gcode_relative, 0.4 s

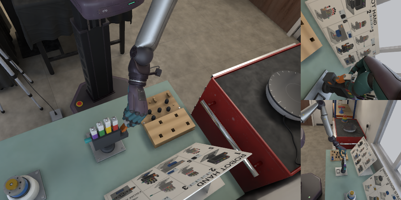R 532 -159 160, -3 -58 -82, 100 -9 3, 6, tips 15 33 124, 15 63 125, 7 45 63, -10 43 56, -22 42 51. Base. Camera 816 -347 839, -39 38 -84, 57 81 11

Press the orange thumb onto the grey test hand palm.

G91 G1 X-0.6 Y-0.5 Z-10.2 A-0.2 B-0.6 C0.0 S0.0
